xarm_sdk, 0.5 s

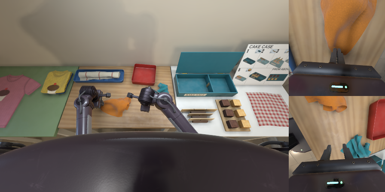R 398 -11 115, 25 0 -97, 96 -17 24, 38. L 439 298 33, 11 0 -99, -99 0 -11, 2. Base. Head 0 62. Camera 118 0 756, 47 0 -88, 0 -100 0
right.set_servo_cartesian([398.2, -11.1, 115.5, 166.0, -2.3, 80.6])
right.set_gripper_position(292)
left.set_servo_cartesian([439.0, 298.0, 33.2, -173.7, -0.1, -90.1])
left.set_gripper_position(16)
base.move(0.0, 0.0, 0.0)
head.move(0.0, 62.0)

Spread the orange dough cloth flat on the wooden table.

right.set_servo_cartesian([398.2, -10.5, 115.5, 166.0, -2.3, 80.6])
left.set_servo_cartesian([438.8, 269.9, 33.7, -173.7, -0.2, -90.1])
left.set_gripper_position(5)
base.move(0.0, 27.7, 0.0)
head.move(0.0, 61.9)
